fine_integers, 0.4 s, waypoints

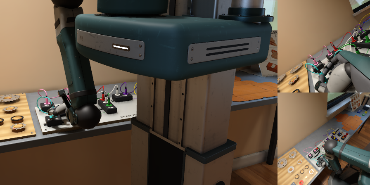R 64 -455 55, 54 -78 -33, -82 -57 0, 0, tips 22 37 106, 19 54 107, 6 46 63. Base. Camera 397 457 426, -59 -75 -31, -79 62 2
6435,-45505,5495,19427,-10225,13856,0,2174,3718,10590,1896,5400,10744,631,4563,6260,0,0,0

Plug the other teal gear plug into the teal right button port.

6499,-45204,4821,20817,-10588,12880,24,2011,5352,9576,2290,3700,9446,633,4519,6203,8,0,3
